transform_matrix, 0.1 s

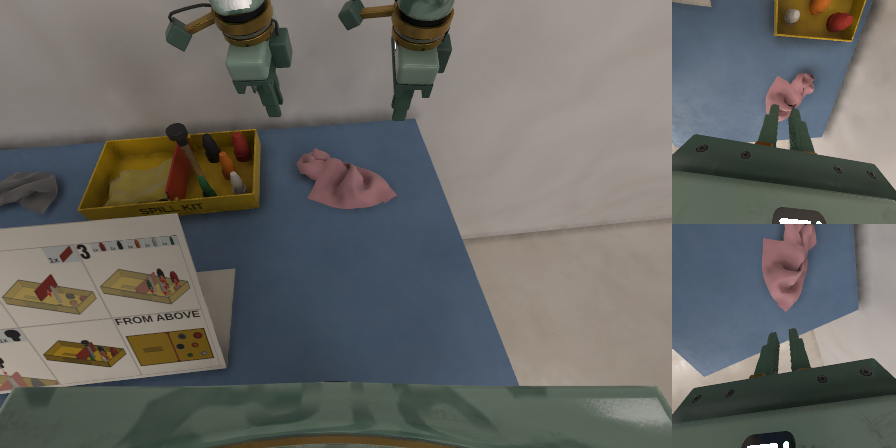R 531 -104 284, 17 -1 -99, 99 -4 17, 15. L 538 96 286, 17 -7 -98, 98 -4 17, 16. Base. Head 0 57. Camera 110 -2 593, 54 0 -84, 0 -100 0
right matrix: 0.039 0.985 0.166 0.531 0.999 -0.039 -0.005 -0.104 0.001 0.166 -0.986 0.284; gripper: 0.015
left matrix: 0.057 0.984 0.171 0.538 0.996 -0.045 -0.072 0.096 -0.063 0.175 -0.983 0.286; gripper: 0.016
base: 0.000 0.000 0.000
head: -0.002 0.998

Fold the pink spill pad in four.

right matrix: 0.039 0.985 0.165 0.532 0.999 -0.038 -0.008 -0.102 -0.001 0.166 -0.986 0.284
left matrix: 0.057 0.984 0.171 0.539 0.996 -0.044 -0.075 0.098 -0.066 0.174 -0.982 0.286
base: -0.001 -0.015 -0.008
